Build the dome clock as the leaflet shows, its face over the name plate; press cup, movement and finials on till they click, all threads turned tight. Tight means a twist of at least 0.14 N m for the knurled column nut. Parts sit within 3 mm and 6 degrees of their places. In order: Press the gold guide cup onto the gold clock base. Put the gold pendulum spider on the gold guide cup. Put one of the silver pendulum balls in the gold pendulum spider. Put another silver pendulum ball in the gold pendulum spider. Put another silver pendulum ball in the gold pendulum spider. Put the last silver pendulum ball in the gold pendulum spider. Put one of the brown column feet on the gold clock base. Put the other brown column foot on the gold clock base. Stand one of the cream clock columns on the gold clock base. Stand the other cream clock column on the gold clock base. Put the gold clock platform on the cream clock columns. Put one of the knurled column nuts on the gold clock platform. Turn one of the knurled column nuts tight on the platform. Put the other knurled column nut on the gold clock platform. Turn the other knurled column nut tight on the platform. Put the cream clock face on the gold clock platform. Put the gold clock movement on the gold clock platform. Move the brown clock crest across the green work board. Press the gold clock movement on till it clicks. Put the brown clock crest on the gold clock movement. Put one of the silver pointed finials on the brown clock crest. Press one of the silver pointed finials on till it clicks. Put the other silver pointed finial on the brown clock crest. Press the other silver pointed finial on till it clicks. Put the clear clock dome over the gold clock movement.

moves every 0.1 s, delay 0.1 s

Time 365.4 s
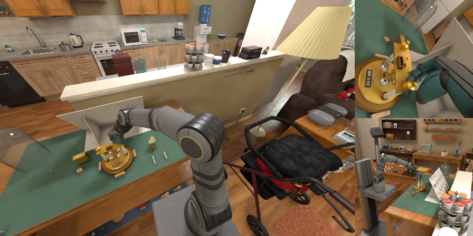C543 R428625339500600500405500532014t507527604i520552605m505554605e514553291

hold
hold
Rt510523491i497487495
hold
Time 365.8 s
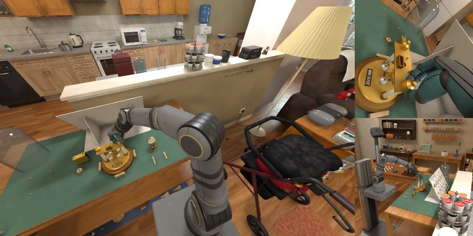C543 R428625339500600500403500523013t509527604i521553606m506553605e514554292

R501500499500505500500
R501500499499513500500
R501500499499521500500
R501500499499525500500t511523490
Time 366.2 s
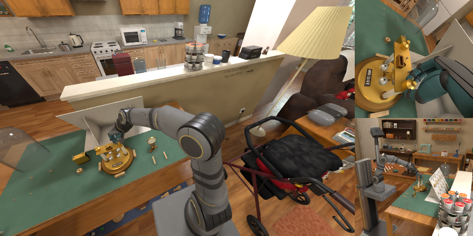C543 R428625339500600500404500526013t510527604i521553605m506553605e514554292

R500499499500522500500
R500499500500515500500
Rt513523491i496487495m498488495
hold
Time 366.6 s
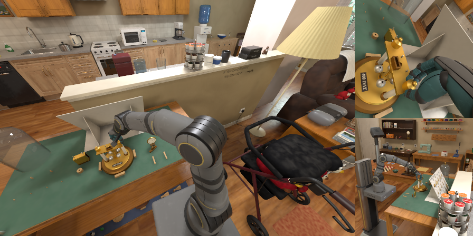C543 R427625339500600500412500548013t509527604i521552605m506554605e513553288

hold
hold
R501500501500500500500t510517494i498491497m500493497
R501500501500499500500t503505499i500497499m500498499
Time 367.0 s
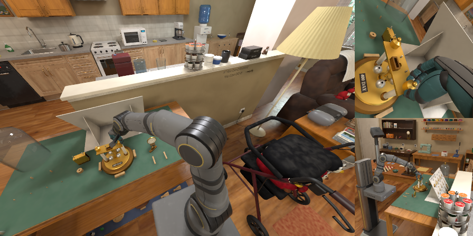C543 R427625339500600500413500550013t510527604i520552605m504553605e513553287

R501500501500497500500t499500500i500501500m500501500
R501500501500496500500t500499500i500501500m500501500
R501500501500496500500t500498500i499502500m500502500
Rt501498500i500502500m500503500
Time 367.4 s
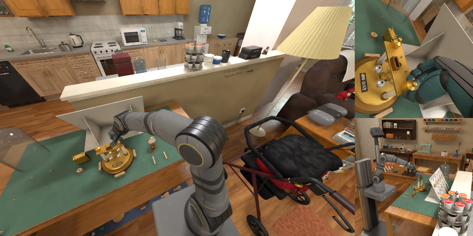C543 R427625339500600500412500547017t509525604i520554605m504554605e513553288

Rt501493500i500506500m500506500
Rt502495500i500506500m501504500
Rt502496500i500503500
Rt502499500
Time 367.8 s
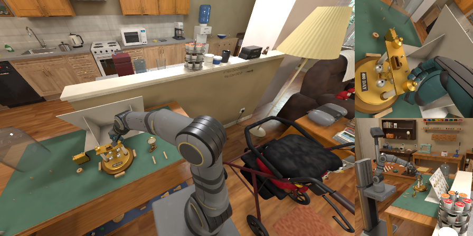C543 R427625339500600500411500545027t510520605i520559605m504559605e513553288

R501496501
R501489501t501500500
R505484504500501500500t501503500i500497500m500498500
R511483508500503500500t501507499i499496499m500497499
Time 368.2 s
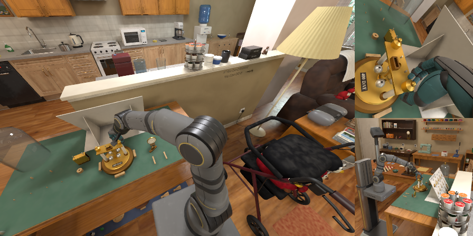C543 R428624339500600500411500545028t512519604i520560605m505559605e514553288

R521488517500508500500t501502500i500498500m500498500
R533497526500514500500t500504500i500498500m500498500
R543506534500521500500t501511497i499494499m500495499
R548513538500527500500t500501500i500499500m500499500
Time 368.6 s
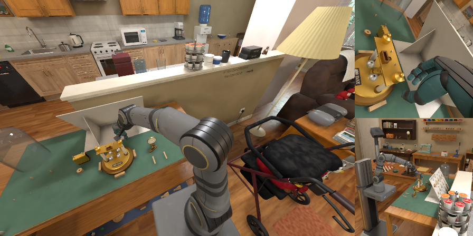C543 R434620344500600500415500553020t513524604i520556605m505556605e516552286

R550518540500531500500t501508498i500495499m500495499
R550522540500533500500t499495502i501502501m500501501
R547528537500531500500
R542535533500527500500
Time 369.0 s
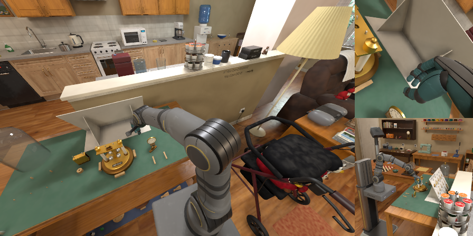C543 R449626356500600499437500578013t513528604i520554605m505554605e518551284

R533537526500521500500t500497500i500501500
R522534517
R512526509
hold
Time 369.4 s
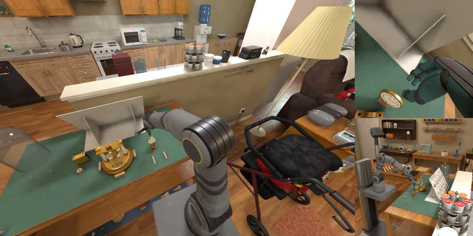C543 R459637364499600499455500589019t513524604i520555605m505555605e516552288

R502507502500501499500
hold
hold
hold
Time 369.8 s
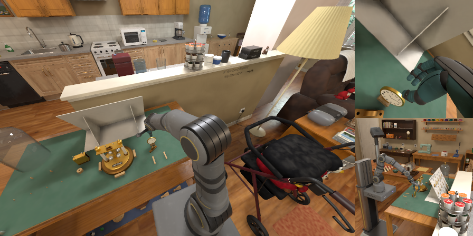C543 R460640365500600499456501590019t513523604i520555605m505555605e515553289

R502504495
R504509491
R505516487
R504519488t500503500i500497500m500497500
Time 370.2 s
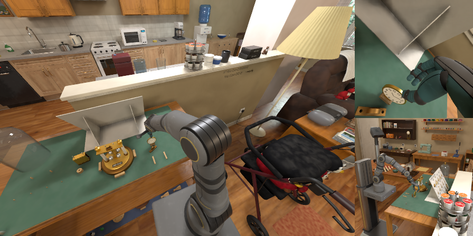C543 R460641363500600499456501590019t513523604i520555605m505555605e515553289

R503519492t500505500i500495500m500495500
R502516496t500501500i500499500m500499500
R501510499t500505499i499497499m500498499
Rt500501500i500498500m500498500
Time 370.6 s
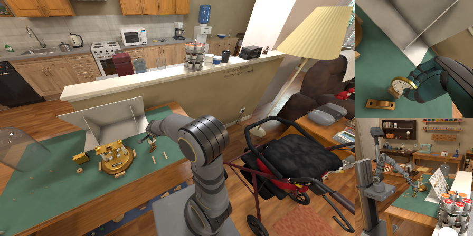C543 R461647360500600499456501590013t513526604i520552605m505552605e514553289

Rt500502500i500498500m500498500
Rt500504499i500498499m500497499
Rt500503500i500496500m500496500
Rt500503500m500496500
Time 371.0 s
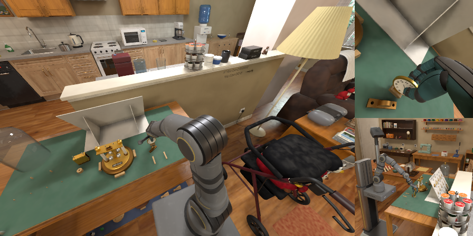C543 R461648360500600499456501590007t513530604i520549605m505549605e514553289

Rt500502501i500497501m500496501
Rt500503500i500495500m500495500
Rt500500499i500496500m500499500
Rt500505498i499498498m500499498
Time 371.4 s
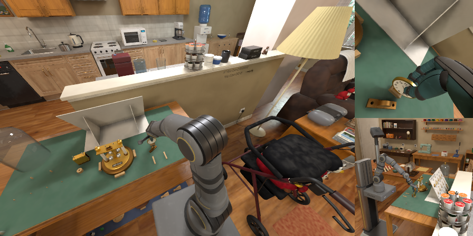C543 R461647360500600499456501590003t513531605i520546606m505545606e514553289

Rt501509497i499498498m500498498
R501499500
R501493500m500497499
R500485500t501507498i499496499
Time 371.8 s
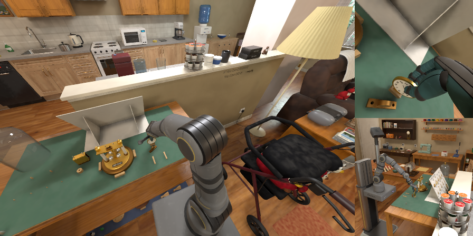C543 R461647360500600499456501590002t513532604i520546605m505546605e514553289

R499472500501500501500m500496498
R497460498
R492447494503500500500
R486439488505501499500
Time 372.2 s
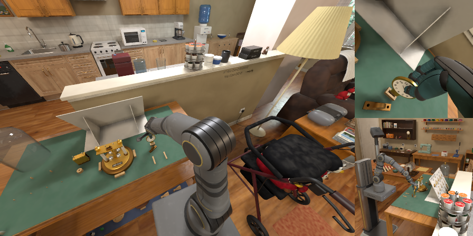C543 R461639360500600500456500590001t513532604i520546605m506546605e516552286

R478436482507501499500
R473437477508501499500
R468440473509501499500
R464444470510502499500
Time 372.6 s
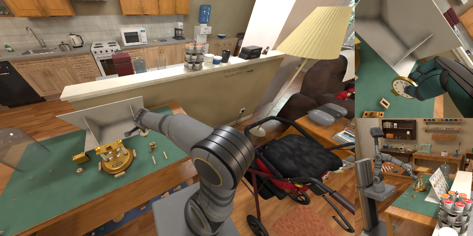C543 R454620355501600507457494590001t513532604i520546605m506546605e521550278

R459449466511502499500
R455454463512502499500
R451463460511501499500
R448472458511501499500
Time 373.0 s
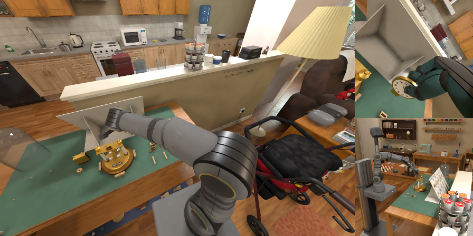C543 R441604345502598519459483590001t513532604i520546605m506546605e521550274

R446485456510501500500
R447498457509501500500
R455514463507501500500
R465525471505500500500
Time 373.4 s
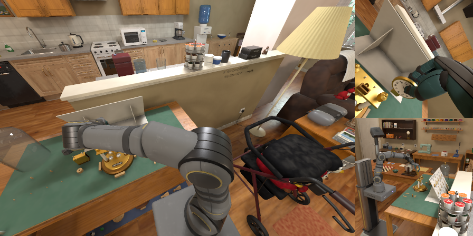C543 R425599331503596529460474588001t513532604i520546605m506546605e514551278

R478529482503500500500
R489526491502500500500
R496518497
hold
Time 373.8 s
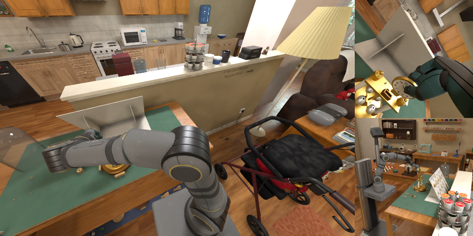C543 R417607325504594533460471587001t513532604i520546605m506546605e506553281

R501503501
hold
hold
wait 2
R501500501501499500500
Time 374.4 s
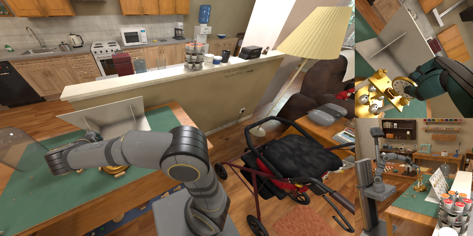C543 R417609325504594533460471587001t513532604i520546605m506546605e505554281

R501501501503498501500
R501503501504498501500
R501503501
R501503502
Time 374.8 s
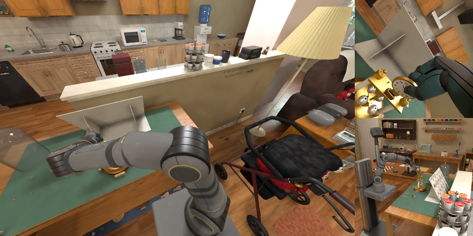C543 R417610325503593536459468585001t513532604i520546605m506546605e505554281

R501503501501500500500
hold
R501501499
R502500499
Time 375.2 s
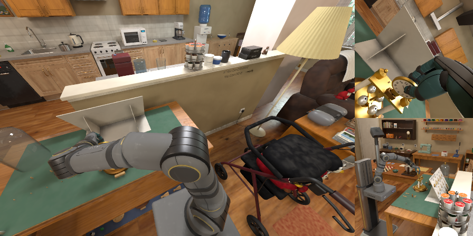C543 R417611325502593537459467585001t513532604i520546605m506546605e505554281

R502500498
R501500500498500499500
R499499503494500498500
R497499506491500496500
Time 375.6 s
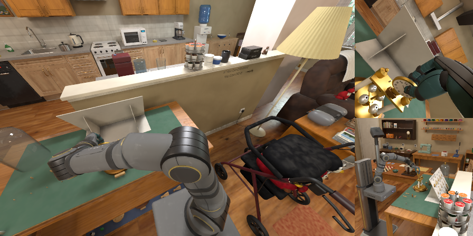C543 R417611325503593537458468585001t513532604i520546605m506546605e505554281

R496499508488500495500
R495498509488500494500
R495499509487500495500i500497499m499496498
R497498509487500497500
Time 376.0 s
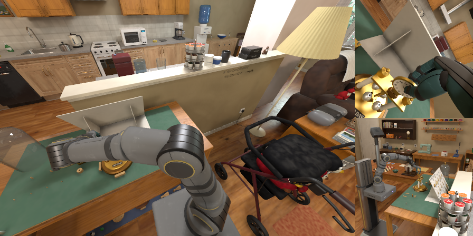C543 R416611327508596525457480588001t513532604i520546605m506546605e503555283

R499499510487499499500
R501500510487499501500
R503501509490499504500
R505502507492500507500
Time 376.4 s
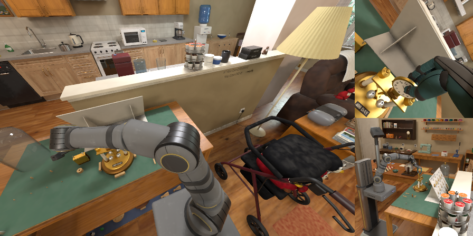C543 R416611329510599512456493590001t513532604i521546605m505546605e502556286

R507503506494500509500
R508504505495500509500
R507504504497500507500
R505504502
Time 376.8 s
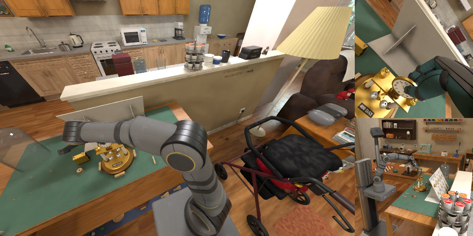C543 R417612330501600505457496590001t513532604i521546605m505546605e505555286

R502503501499500502500
R501503501
hold
R501500501
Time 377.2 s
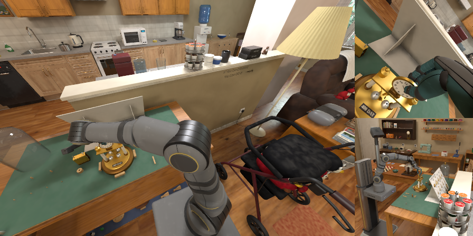C543 R417613330498600504457496590001t513532604i521546605m505546605e507554286

hold
hold
R501500501500501500500t501504499i499499499m500498499
Rt500501500i500499500m500499500
Rt500499500i500501500m500501500
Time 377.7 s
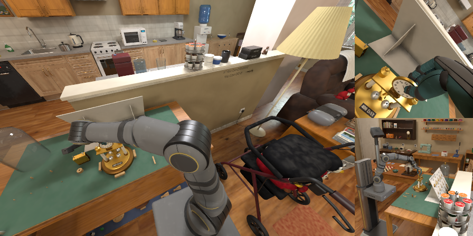C543 R418613330498600504457496590002t513532604i520546605m505546605e507554286

R500498501500500500500t500498500i500502500m500502500
R501489501t500498500i500503500m500503500
R501479501t500498500
R501470501t500499500i500503500m500502500
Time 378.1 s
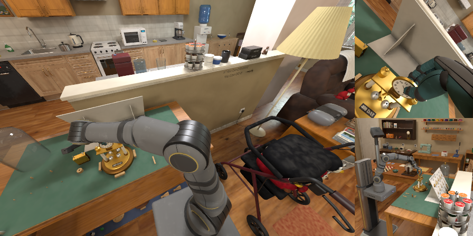C543 R418613330499600504457496590006t513530604i520548605m505548605e507554286

R501469500m500502500
R500476500
Rt500499500
hold
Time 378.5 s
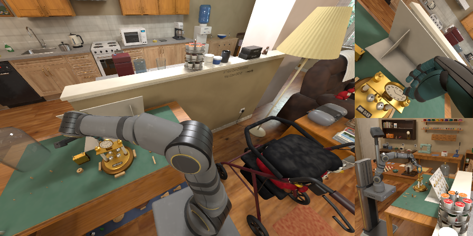C543 R418604330498600504457496590009t513529604i520551605m505550605e508553285

R501498501
hold
hold
B500502500
B500509500
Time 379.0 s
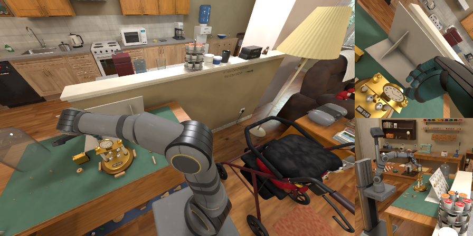C543 R418603330499600504457496590010t513528604i520551605m505551605e508553285

B500520500
B500532500
B501542500
B501551500
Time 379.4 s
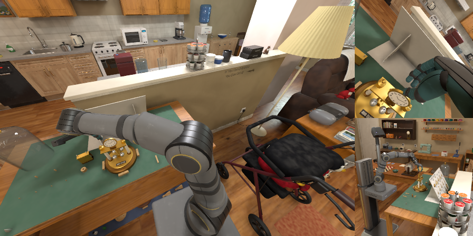C543 R417602330498600504457496590010t513528604i520551605m505551605e507553285

B501559500
B500566500
B501571500
B501573500
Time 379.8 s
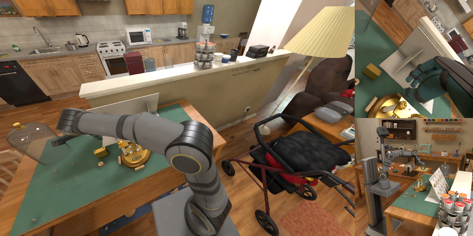C543 R417603330498600504457496590010t513528604i520551605m505551605e507553285

B501574500
B501574500
B501572500
B501568500
